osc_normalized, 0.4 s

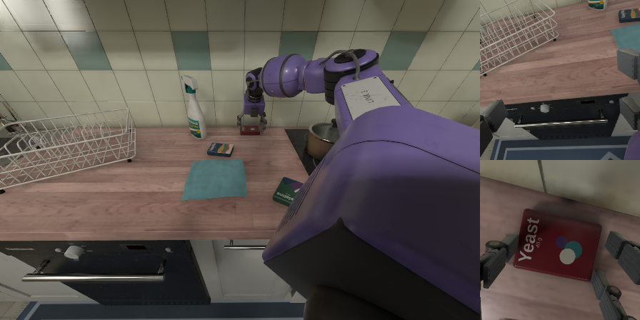R 495 -763 34, 20 -27 -94, -85 -53 -3, 99. L 504 43 248, 53 -68 -51, -80 -60 -3, 128. Camera 168 -74 380, 40 -70 -59, -87 -49 0

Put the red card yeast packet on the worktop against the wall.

[0.003, 0.004, 0.109, 0.000, 0.000, 0.000, -0.52, 0.000, 0.000, 0.000, 0.000, 0.000, 0.000, -1.00]
